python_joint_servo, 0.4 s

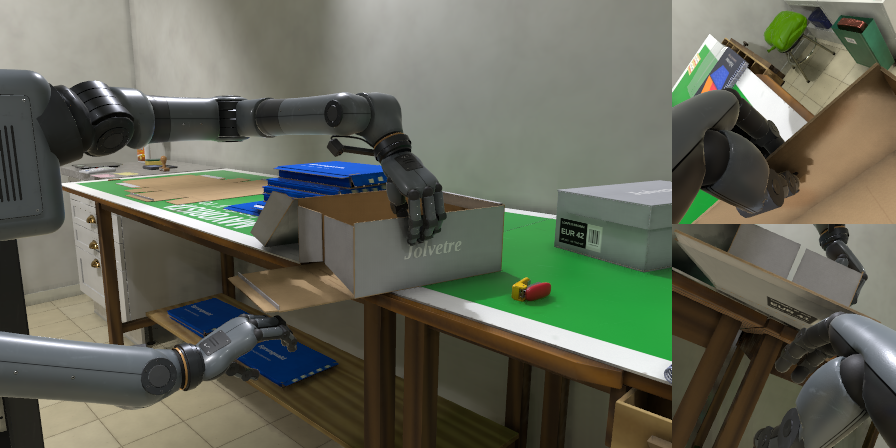R joints 55 1 -87 63 -149 -20 -143, 325 361 769, -10 78 -62, 20 63 75, 56, tips 17 11 124, 27 83 125, 6 84 124, -16 84 121. L joints -44 82 43 108 91 -55 -16, 444 579 951, 2 13 -99, -97 23 1, 0, tips 16 -39 122, 24 -51 123, 6 -52 124, -13 -52 121. Torso joints 596. Camera 1017 -96 1157, -73 65 -21, 66 75 -1
right.servo_j([0.962, 0.010, -1.513, 1.091, -2.598, -0.351, -2.490])
right.gripper.move(0.056)
right.move_thumb(0.017, 0.011, 0.124)
right.move_index(0.027, 0.083, 0.125)
right.move_middle(0.006, 0.084, 0.124)
right.move_ring(-0.016, 0.084, 0.121)
left.servo_j([-0.765, 1.435, 0.750, 1.882, 1.587, -0.954, -0.274])
left.gripper.move(0.000)
left.move_thumb(0.016, -0.039, 0.122)
left.move_index(0.024, -0.051, 0.123)
left.move_middle(0.006, -0.052, 0.124)
left.move_ring(-0.013, -0.052, 0.121)
torso.move(0.596)

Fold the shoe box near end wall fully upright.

right.servo_j([0.962, 0.009, -1.514, 1.089, -2.598, -0.351, -2.489])
right.move_middle(0.006, 0.083, 0.124)
right.move_ring(-0.016, 0.083, 0.121)
left.servo_j([-0.799, 1.395, 0.779, 1.985, 1.523, -0.963, -0.192])
left.move_thumb(0.022, -0.074, 0.103)
left.move_index(0.023, -0.034, 0.113)
left.move_middle(0.006, -0.040, 0.118)
left.move_ring(-0.012, -0.046, 0.118)
